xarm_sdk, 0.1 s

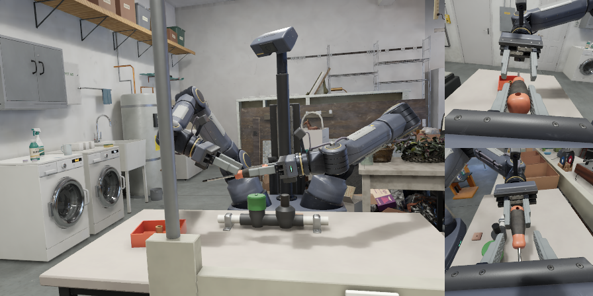R 513 -112 206, -1 88 -47, 100 1 0, 52. L 512 -60 196, 0 -99 -13, -100 0 0, 32. Base. Camera 1521 81 373, -97 -22 -10, -22 97 -5
right.set_servo_cartesian([513.3, -112.1, 205.9, -179.5, -62.1, 89.9])
right.set_gripper_position(402)
left.set_servo_cartesian([511.7, -60.2, 196.0, 178.9, -82.3, -88.6])
left.set_gripper_position(247)
base.move(0.0, 0.0, 0.0)

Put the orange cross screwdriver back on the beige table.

right.set_servo_cartesian([513.5, -105.8, 192.5, -179.5, -62.1, 89.8])
right.set_gripper_position(139)
left.set_servo_cartesian([511.7, -60.3, 196.2, 178.7, -82.3, -88.4])
left.set_gripper_position(184)
base.move(0.1, -0.1, 0.0)
